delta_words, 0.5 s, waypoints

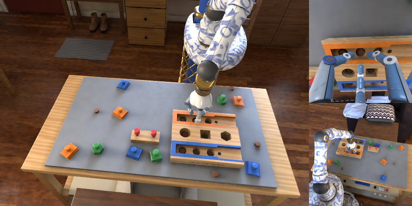R 189 761 590, 0 100 0, 79 0 -61, 35, tips 0 -25 146, 22 13 147, -22 13 146. Base. Camera 843, 0 76 65, 100 -1 0

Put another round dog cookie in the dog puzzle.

R right 40 up 9 near 189 tipnear 11 ccw 1 tipleft 1 open 1t500500500i500499500m500500500 B500500500
